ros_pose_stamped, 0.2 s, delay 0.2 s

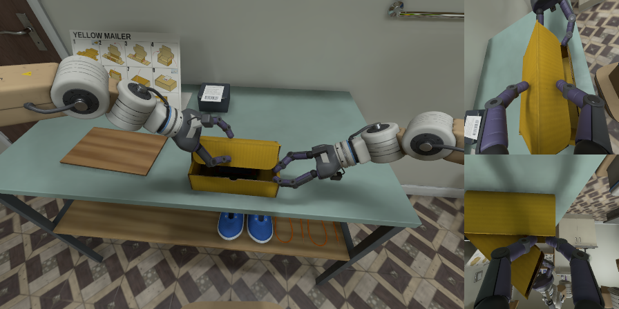R 436 -120 85, 9 82 -57, -99 11 0, 13, tips 0 -16 146, 0 14 146. L 473 11 152, 25 -70 -67, -89 10 -44, 46, tips 0 33 146, 0 -30 147. Base. Head 0 47. Camera 104 0 518, 68 0 -73, 0 -100 0
right_pose: {position: {x: 0.4356, y: -0.1202, z: 0.0848}, orientation: {x: -0.590, y: 0.660, z: 0.310, w: 0.347}}
right_gripper: {position: 0.0129}
right_thumb: {thumb_x: 0.0000, thumb_y: -0.0155, thumb_z: 0.1460}
right_index: {index_x: 0.0000, index_y: 0.0140, index_z: 0.1461}
left_pose: {position: {x: 0.4729, y: 0.0108, z: 0.1518}, orientation: {x: 0.547, y: -0.731, z: 0.390, w: 0.120}}
left_gripper: {position: 0.0456}
left_thumb: {thumb_x: 0.0000, thumb_y: 0.0327, thumb_z: 0.1460}
left_index: {index_x: 0.0000, index_y: -0.0295, index_z: 0.1465}
base: {forward: 0.0000, left: 0.0000, turn_left: 0.000}
head: {pan: 0.000, tilt: 0.822}

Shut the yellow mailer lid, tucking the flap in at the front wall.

right_pose: {position: {x: 0.4347, y: -0.1207, z: 0.0794}, orientation: {x: -0.592, y: 0.661, z: 0.307, w: 0.346}}
right_gripper: {position: 0.0202}
right_thumb: {thumb_x: 0.0000, thumb_y: -0.0154, thumb_z: 0.1456}
right_index: {index_x: 0.0000, index_y: 0.0201, index_z: 0.1486}
left_pose: {position: {x: 0.4805, y: 0.0101, z: 0.1472}, orientation: {x: 0.566, y: -0.725, z: 0.364, w: 0.146}}
left_gripper: {position: 0.0431}
left_thumb: {thumb_x: 0.0000, thumb_y: 0.0299, thumb_z: 0.1460}
left_index: {index_x: 0.0000, index_y: -0.0297, index_z: 0.1465}
head: {pan: 0.001, tilt: 0.821}
